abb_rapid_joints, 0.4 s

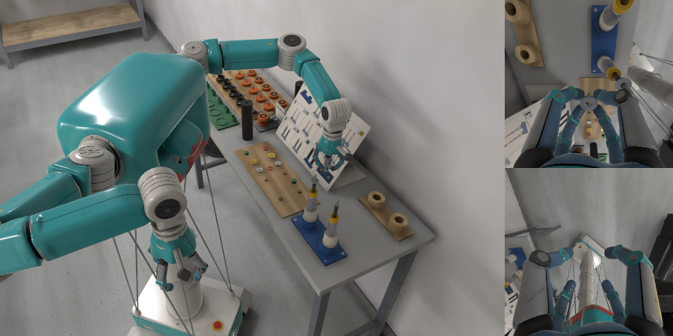R joints 86 106 -66 126 -65 95 46, 308 -401 437, 0 0 -100, -100 8 0, 62, tips 0 -38 123, 38 0 123, 0 38 123, -38 0 123. L joints 82 48 -82 86 -87 79 -37, 513 204 247, 0 0 -100, -1 -100 0, 22, tips 0 18 123, 18 0 123, 0 -18 123, -18 0 123. Torso joints 584. Base. Camera 592 -782 1120, -24 70 -67, 95 31 -1
T_ROB_R: MoveAbsJ [85.9,105.9,-65.8,126.2,-64.9,94.7,46.5], vmax, fine, tool0;
T_ROB_R: g_MoveTo 62.5;
T_ROB_R: Set_thumb [0.0,-38.0,123.0];
T_ROB_R: Set_index [38.1,0.0,123.1];
T_ROB_R: Set_middle [0.0,37.9,123.1];
T_ROB_R: Set_ring [-38.3,0.0,123.3];
T_ROB_L: MoveAbsJ [81.6,47.6,-82.2,85.7,-87.4,78.9,-37.0], vmax, fine, tool0;
T_ROB_L: g_MoveTo 22.4;
T_ROB_L: Set_thumb [0.0,17.8,122.9];
T_ROB_L: Set_index [17.8,0.0,122.9];
T_ROB_L: Set_middle [0.0,-18.0,123.0];
T_ROB_L: Set_ring [-18.2,0.0,123.3];
Set_torso [583.5];
Set_base [0.0,0.0,0.0];

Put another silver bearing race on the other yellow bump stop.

T_ROB_R: g_MoveTo 62.2;
T_ROB_R: Set_thumb [0.0,-37.7,123.0];
T_ROB_R: Set_index [38.6,0.0,123.0];
T_ROB_R: Set_middle [0.0,38.6,123.1];
T_ROB_R: Set_ring [-38.5,0.0,123.2];
T_ROB_L: MoveAbsJ [87.9,31.6,-80.6,66.7,-85.0,83.6,-38.9], vmax, fine, tool0;
T_ROB_L: g_MoveTo 7.7;
T_ROB_L: Set_thumb [0.0,16.5,122.6];
T_ROB_L: Set_index [15.3,0.0,122.1];
T_ROB_L: Set_middle [0.0,-14.8,121.7];
T_ROB_L: Set_ring [-15.6,0.0,122.3];
